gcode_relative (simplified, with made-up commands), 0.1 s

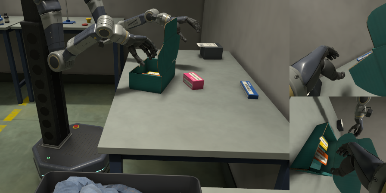R 535 -203 931, 61 -5 -79, 28 95 15, 58, tips 15 11 125, 21 84 126, 4 84 126, -13 85 121, -28 87 109. L 703 57 993, 63 -24 -74, -77 -5 -64, 61, tips 15 -9 124, 21 -85 125, 4 -85 126, -12 -85 122, -27 -83 111. Base. Camera 793 -1307 1299, -21 88 -44, 97 24 1

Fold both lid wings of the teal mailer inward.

T1 G91 G1 X-2.8 Y-7.9 Z9.2 A2.8 B-0.2 C-2.8 S59.8
T2 G91 G1 X0.0 Y0.0 Z0.0 A0.0 B0.0 C0.0 S60.4
